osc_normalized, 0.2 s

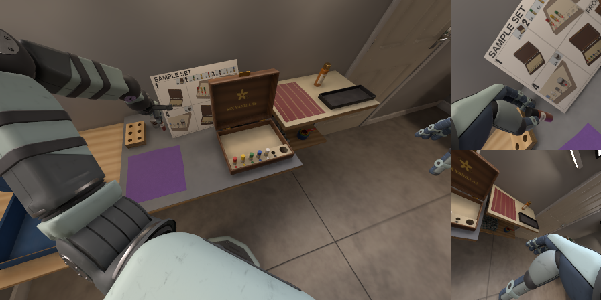R 458 -277 383, -1 0 -100, 100 0 -1, 81, tips 13 -10 103, 18 89 104, 3 90 105, -11 90 102. L 461 499 162, -1 0 -100, -76 -66 0, 10, tips 13 -25 104, 20 -49 105, 6 -48 105, -9 -36 47. Base. Head 24 55. Camera 119 30 650, 52 23 -82, 41 -91 0

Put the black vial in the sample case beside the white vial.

[0.000, -0.002, 0.000, 0.000, 0.000, 0.000, -1.00, 0.000, 0.000, 0.000, 0.000, 0.000, 0.000, 0.000, 0.000, 0.000, 0.000, 0.000, 0.000, 0.073, -0.283, -0.001, -0.002, -0.003, -0.090, 1.00, 0.000, -0.009, -0.003, 0.000, 0.000, 0.000, 0.000, 0.000, 0.000, 0.000, 0.000, 0.000, 0.000, 0.000, 0.000, 0.000, 0.000]
